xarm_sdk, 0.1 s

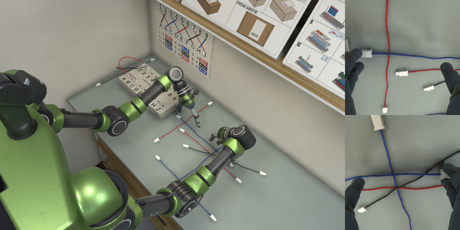R 696 -112 35, 2 14 -99, -12 -98 -14, 122, tips 0 -70 145, 12 69 147, -12 69 147. L 705 116 54, 0 -15 -99, 2 -99 15, 122, tips 0 70 146, 12 -69 147, -12 -69 147. Base. Camera 4 -576 1218, 43 49 -76, 75 -66 0
right.set_servo_cartesian([696.4, -112.2, 35.1, -171.8, 0.0, -7.2])
right.set_gripper_position(825)
right.move_thumb(0.0, -70.2, 145.5)
right.move_index(11.5, 69.4, 146.6)
right.move_middle(-11.5, 69.3, 147.0)
left.set_servo_cartesian([704.8, 116.1, 54.0, 171.6, 0.1, 1.4])
left.set_gripper_position(824)
left.move_thumb(0.0, 70.2, 145.6)
left.move_index(11.5, -69.2, 146.5)
left.move_middle(-11.5, -69.1, 146.6)
base.move(0.0, 0.0, 0.0)

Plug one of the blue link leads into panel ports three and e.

right.set_servo_cartesian([696.4, -112.2, 35.1, -171.8, -0.1, -7.2])
right.set_gripper_position(822)
right.move_index(11.5, 69.5, 146.8)
right.move_middle(-11.5, 68.6, 146.9)
left.set_servo_cartesian([704.2, 111.1, 49.1, 171.6, 0.0, 1.4])
left.set_gripper_position(821)
left.move_thumb(0.0, 70.1, 145.6)
left.move_index(11.5, -68.4, 146.6)
left.move_middle(-11.5, -69.2, 146.8)
